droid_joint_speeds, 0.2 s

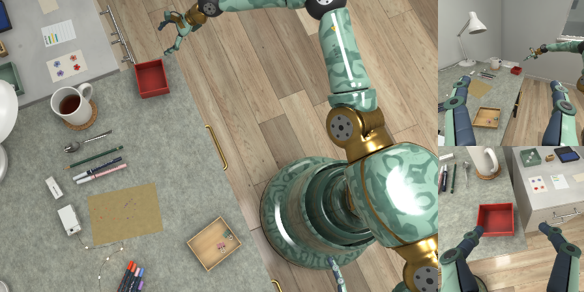R joints 41 114 -54 85 141 -29 54, 371 -568 137, 75 -10 -66, -15 -99 -2, 60, tips 0 -36 96, 0 35 97. L joints 63 35 2 138 -82 72 -77, 314 69 340, 31 -95 -7, -95 -31 0, 83, tips 0 50 96, 0 -49 97. Torso joints 217. Camera 431 -58 1047, -9 -21 -97, -92 39 0

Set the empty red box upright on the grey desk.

[0.01, 0.04, 0.00, 0.04, 0.00, 0.00, 0.02, 0.28, 0.000, 0.000, 0.000, 0.000, 0.000, 0.000, 0.00, 0.00, 0.00, 0.00, 0.00, 0.00, 0.00, 0.00, 0.000, 0.000, 0.000, 0.000, 0.000, 0.000, 0.000]
